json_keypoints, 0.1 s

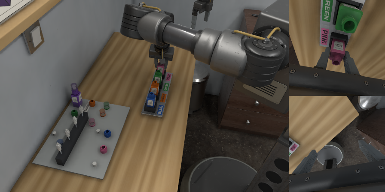R 542 -265 204, 0 0 -100, 0 -100 0, 110. L 545 33 77, 14 -23 -96, 87 49 0, 35. Base. Camera -69 847 815, 48 -55 -68, -73 -68 3
{"right": {"points": [541.6, -265.2, 323.7, 541.5, -200.3, 203.7, 541.5, -330.3, 203.7]}, "left": {"points": [529.0, 61.1, 192.9, 569.3, 46.9, 77.4, 521.2, 19.6, 77.2]}, "base": [0.0, 0.0, 0.000]}

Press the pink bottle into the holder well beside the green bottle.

{"right": {"points": [541.1, -265.3, 323.6, 541.1, -200.3, 203.6, 541.1, -330.3, 203.6]}, "left": {"points": [529.1, 60.9, 193.9, 572.6, 49.5, 78.1, 516.6, 17.7, 78.1]}}
